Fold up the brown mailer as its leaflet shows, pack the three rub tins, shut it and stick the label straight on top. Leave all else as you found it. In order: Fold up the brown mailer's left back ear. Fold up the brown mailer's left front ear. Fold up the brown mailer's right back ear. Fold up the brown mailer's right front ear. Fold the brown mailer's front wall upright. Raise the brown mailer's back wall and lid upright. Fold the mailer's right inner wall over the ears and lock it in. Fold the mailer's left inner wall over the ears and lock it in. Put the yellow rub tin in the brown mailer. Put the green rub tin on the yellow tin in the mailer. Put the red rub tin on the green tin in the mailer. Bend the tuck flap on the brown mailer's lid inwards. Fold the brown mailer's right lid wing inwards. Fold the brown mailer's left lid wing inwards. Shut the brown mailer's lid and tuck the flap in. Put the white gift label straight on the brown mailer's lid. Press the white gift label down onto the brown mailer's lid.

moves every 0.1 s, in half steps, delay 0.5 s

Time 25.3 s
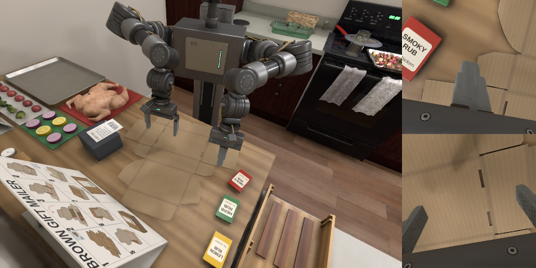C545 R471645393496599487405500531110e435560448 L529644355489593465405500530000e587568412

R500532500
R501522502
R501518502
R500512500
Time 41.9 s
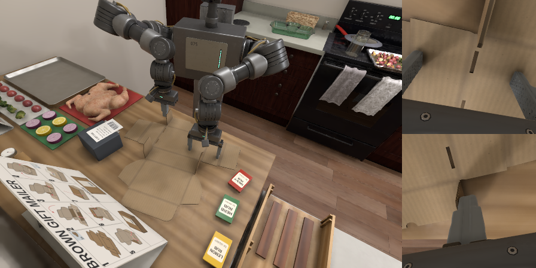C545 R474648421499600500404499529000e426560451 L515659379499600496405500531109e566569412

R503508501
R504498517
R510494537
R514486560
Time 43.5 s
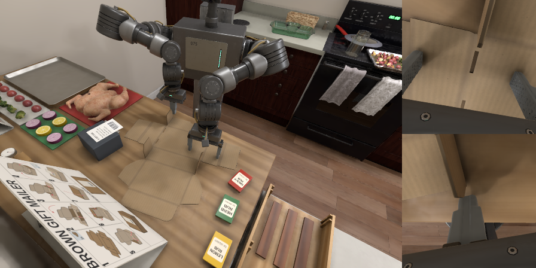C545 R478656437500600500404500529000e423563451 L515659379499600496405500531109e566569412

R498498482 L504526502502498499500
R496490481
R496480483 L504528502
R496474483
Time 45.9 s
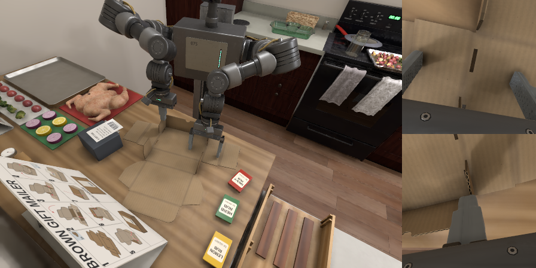C545 R470643410499600498405500530000e427557452 L515658379491595470404500529109e576567412

R499512491 L503526501480496506500
R499494491 L503526501489498502500
R496474481
R486466451492500503500 L503528501500498500500
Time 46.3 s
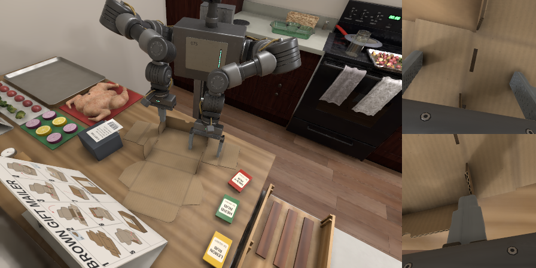C545 R470644408499600499404500529000e428558451 L515658379489592463404500529109e577567412

R476470422485500506500
R470484399480498506500
R467494387477498506500
R466500386477498506500
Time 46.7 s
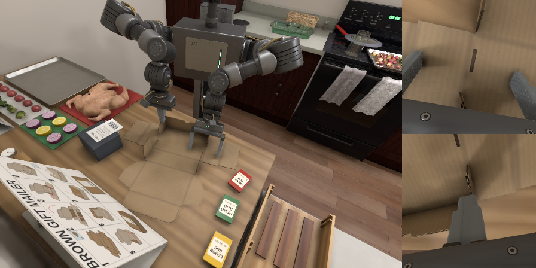C545 R469642407500600500404500529000e429557451 L515658379486588454404500528109e578566413

R464502384476498507500
R466502386476498507500
R467506387477498509500
R472522405480498506500
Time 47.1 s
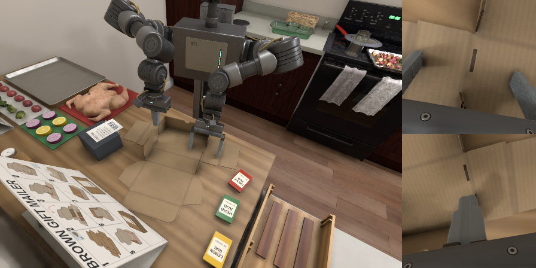C545 R464637390496599488404500529000e435557450 L515658379486588454404500528109e577566412

R480544429485498506500
R490566463489500502500
R498576487
R501572502
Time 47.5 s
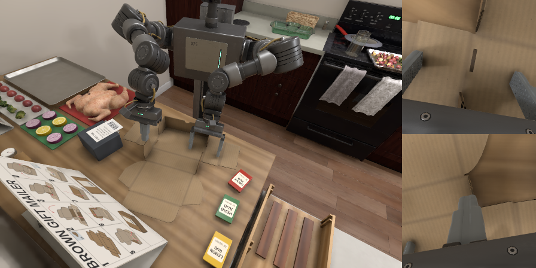C545 R457637368492596473404500528000e443563445 L515658379486588454404500528109e578566412

R502560503
R503534501
R502516499
hold
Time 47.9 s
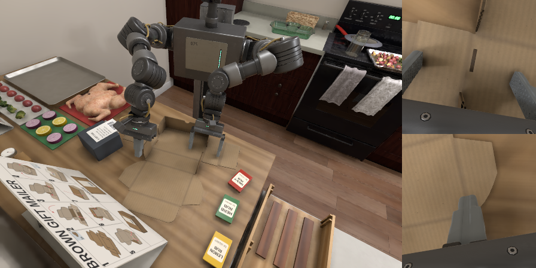C545 R455647359490594466404500527000e444572442 L515658379486588454404500528109e578566413

hold
hold
hold
R499506496
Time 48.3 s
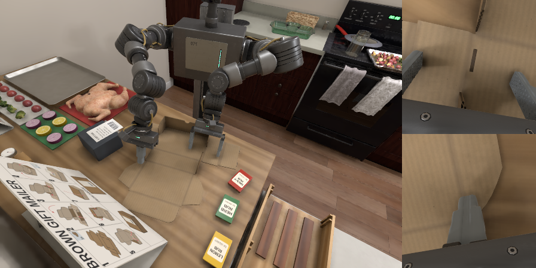C545 R455655360490593466404500527000e442576441 L515658379486588454404500528109e578566413

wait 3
R502502506
R505502514
R505494518
R506486515
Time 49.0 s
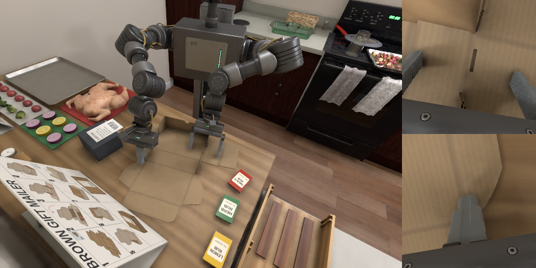C545 R455655360490593466404500527000e441576441 L515658379486588454404500528109e578566412

R505480514
R506482515
R508478519500500500500
R511474524497500502500
R512470528491500504500
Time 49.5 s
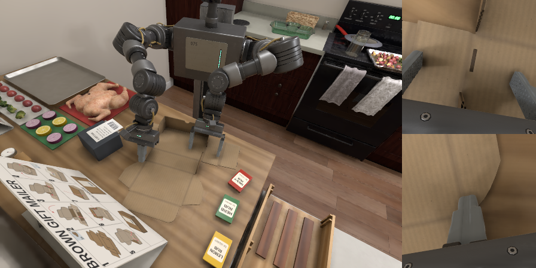C545 R456654363490593466404500527000e438573442 L515658379486588454404500528109e578566412

R511470534488500503500
R514474539485498503500
R515480543486498505500 L503528498
R517488546486500505500
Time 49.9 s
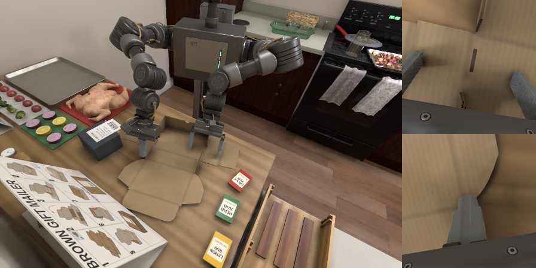C545 R457649367490593465404500527000e436569444 L515658379486588454404500529109e578566412

R517496546488500503500
R518508548489500502500
R518518551492500503500
R517528546497500502500
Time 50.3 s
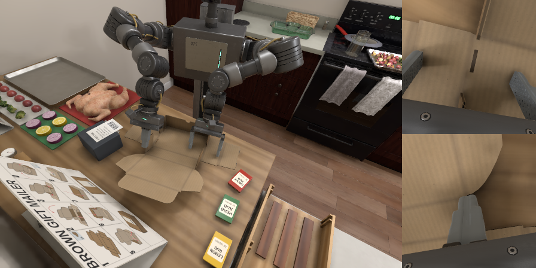C545 R459643373488589455404500527000e429562449 L515658380486588455404500529109e578566412

R513536540
R507536522
hold
hold
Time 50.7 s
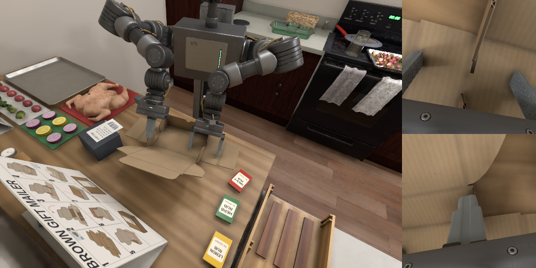C545 R462640382485582445404500527000e427558452 L515658380486588454404500529109e578566412

hold
R500528500 L502524496500500500460
R502528511 L501520497497502499460
R505526518 L499516498497506499460
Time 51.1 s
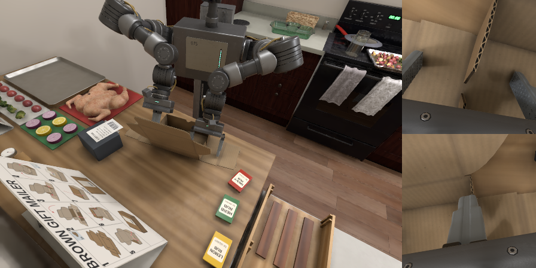C545 R464641390484581443404500527000e427557452 L515658380486588454404500529109e577567412

R506522515 L498514497496508501460
R504518509502500499500 L500512493496504501460
L503512493496502501460
L503512493496502501460
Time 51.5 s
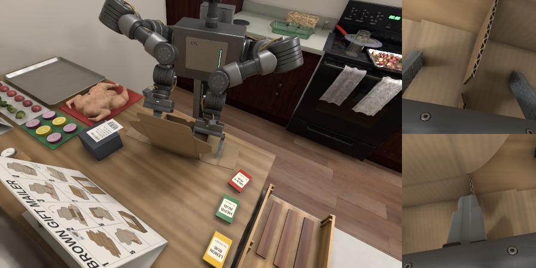C545 R465641391484581444404500527000e428557452 L515658380486588454404500529109e578566413

L503512493497502502460
L504512495497502502463
hold
hold
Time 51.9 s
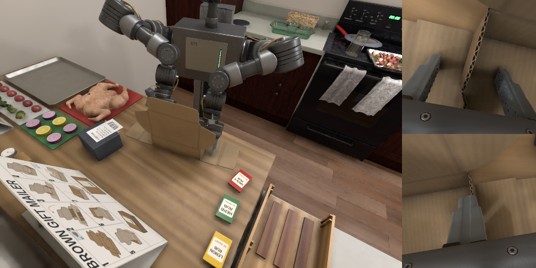C545 R466643395484581444404500527000e428557452 L515658380485588455405500532058e578566413

hold
hold
R498488497
R492468498504502499500
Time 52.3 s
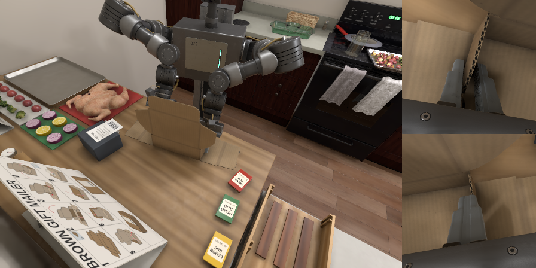C545 R466643395485582444404500527000e428557452 L515658380485588455405500532003e578566413

R464466515514504495500
R434484535526506492500
R409510548532508490500e413500540
R401528546532506490500e413512540
R403542542526504492500 L501514494496500501500
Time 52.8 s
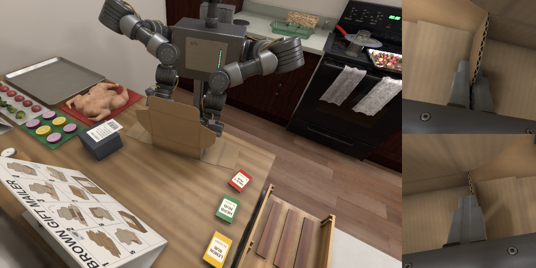C545 R465642395485582445404500527000e427555453 L515658380485588455405500532002e579566413

R407550537522502493500
R409554533518500495500
R415554529517500496500
R443552519512500497500
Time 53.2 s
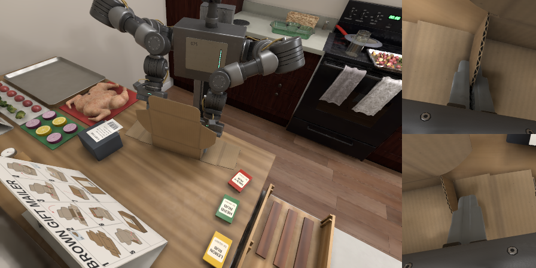C545 R452639402487590460405500531000e412554461 L515658380484588455405500532002e579566412

R472548509
R494532502
hold
hold
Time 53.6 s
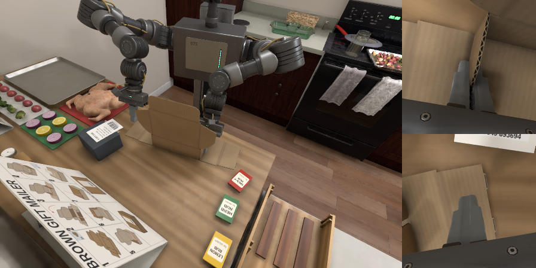C545 R434649409491596473405500532000e397562467 L515658380484588455405500532002e579566413

hold
hold
hold
hold
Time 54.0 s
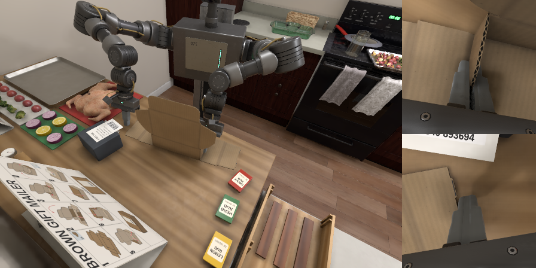C545 R428656412492597477405500532000e394567467 L515658380484588455405500532002e578566413

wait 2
R504512495
R508522494
R511520495e511504488
R513510494
R513502494
R510500493
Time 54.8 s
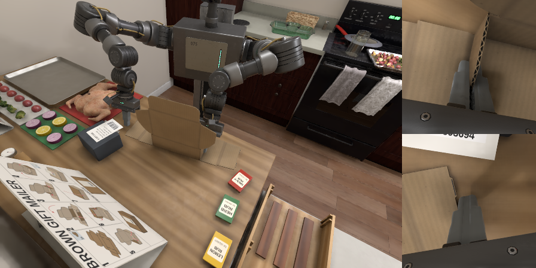C545 R428657412492597476405500532000e394567467 L515658380484588455405500532002e578566412

R510494493
R510484493
R512474492501500497500
R514470493
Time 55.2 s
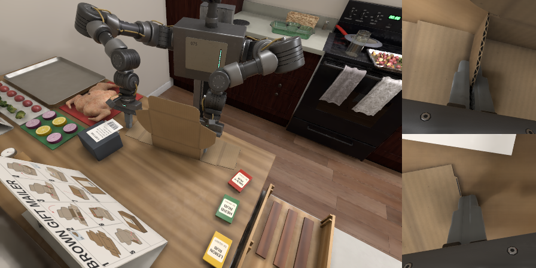C545 R430659411491597477405499532000e396567465 L515658380484588455405500532002e578566412

R519466492499500498500
R522464490496498498500
R534464486493498500500
R542468483491500501500
